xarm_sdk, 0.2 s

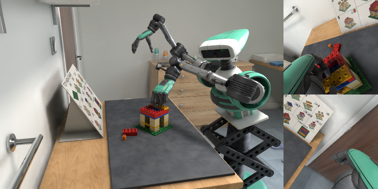R 541 -277 310, 0 -1 -100, 100 0 0, 96, tips 15 -12 123, 21 106 124, 4 106 125, -13 107 122, -28 104 102. L 548 185 110, 0 0 -100, -83 -56 0, 12, tips 17 -27 108, 18 -63 107, 6 -45 63, -10 -43 56, -22 -42 51. Base. Camera 804 1152 513, -16 -93 -32, -98 18 -1
right.set_servo_cartesian([541.3, -277.1, 309.8, 180.0, 0.4, 90.3])
right.set_gripper_position(850)
right.move_thumb(15.0, -12.0, 123.1)
right.move_index(21.1, 105.6, 124.2)
right.move_middle(4.0, 106.3, 125.3)
right.move_ring(-12.5, 106.7, 121.6)
right.move_little(-28.1, 104.4, 102.2)
left.set_servo_cartesian([548.0, 185.1, 109.7, 180.0, 0.3, -55.6])
left.set_gripper_position(106)
left.move_thumb(17.1, -27.4, 108.3)
left.move_index(17.8, -63.3, 107.1)
left.move_middle(6.4, -45.3, 62.8)
left.move_ring(-9.9, -42.9, 56.2)
left.move_little(-21.8, -41.5, 51.3)
base.move(0.0, 0.0, 0.0)

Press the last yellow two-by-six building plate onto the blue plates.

right.set_servo_cartesian([541.5, -277.7, 309.4, 180.0, 0.3, 90.2])
right.move_thumb(14.9, -12.0, 123.1)
left.set_servo_cartesian([537.1, 165.7, 109.3, 179.5, 0.1, -62.6])
left.set_gripper_position(0)
left.move_thumb(19.1, -42.4, 100.7)
left.move_index(19.7, -52.3, 102.5)
left.move_middle(6.4, -44.5, 62.4)
left.move_ring(-10.0, -43.1, 56.1)
left.move_little(-21.2, -40.7, 51.9)
base.move(-0.1, -0.1, 0.0)
